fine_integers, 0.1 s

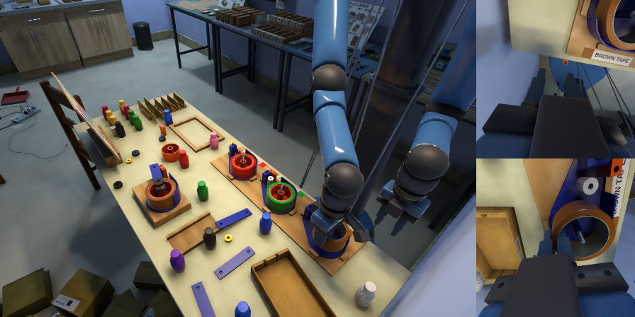R 459 180 60, 0 0 -100, -100 1 0, 11. L 309 271 91, 0 0 -100, 1 -100 0, 35. Base. Camera 884 356 694, -47 -59 -66, -78 62 0
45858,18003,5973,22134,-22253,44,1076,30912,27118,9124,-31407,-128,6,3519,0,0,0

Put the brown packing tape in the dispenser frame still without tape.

45898,18025,4079,22165,-22268,27,0,30912,27100,9126,-31402,-129,31,3519,4,-9,-2
